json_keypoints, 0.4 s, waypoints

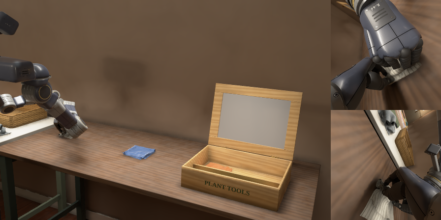R 549 99 845, 40 1 -92, 0 100 1, 0, tips 11 39 124, 18 55 126, 7 45 63, -10 43 56, -22 42 51. L 632 100 846, 23 -2 -97, 0 100 -2, 0, tips 16 -40 124, 16 -57 126, 7 -45 63, -10 -43 56, -22 -42 51. Base. Camera -992 -1399 1538, 86 44 -25, 46 -89 2
{"right": {"points": [500.7, 98.0, 955.0, 549.0, 88.8, 845.0, 548.9, 108.8, 845.2], "thumb": [11.3, 39.0, 124.3], "index": [18.4, 55.1, 125.8], "middle": [6.6, 45.2, 62.6], "ring": [-9.8, 42.7, 55.8], "little": [-22.0, 41.8, 50.7]}, "left": {"points": [604.7, 102.0, 963.2, 631.8, 110.1, 846.2, 631.7, 90.1, 846.5], "thumb": [16.1, -39.8, 124.5], "index": [16.2, -56.9, 125.7], "middle": [6.6, -45.1, 63.0], "ring": [-10.5, -42.5, 55.6], "little": [-22.1, -41.7, 50.7]}, "base": [0.0, 0.0, 0.000]}

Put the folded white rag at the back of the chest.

{"right": {"points": [499.3, 86.0, 990.8, 547.8, 77.7, 880.9, 547.7, 97.7, 881.1], "thumb": [17.0, 58.1, 117.1], "index": [19.8, 36.8, 117.7], "middle": [6.6, 44.9, 62.6], "ring": [-10.2, 42.2, 56.2], "little": [-21.6, 41.8, 51.0]}, "left": {"points": [602.9, 89.0, 1000.0, 630.9, 98.1, 883.3, 630.9, 78.1, 883.4], "thumb": [17.2, -57.1, 117.9], "index": [19.4, -40.1, 119.0], "ring": [-10.7, -42.8, 55.2], "little": [-21.7, -41.7, 50.8]}, "base": [0.0, 0.1, 0.000]}
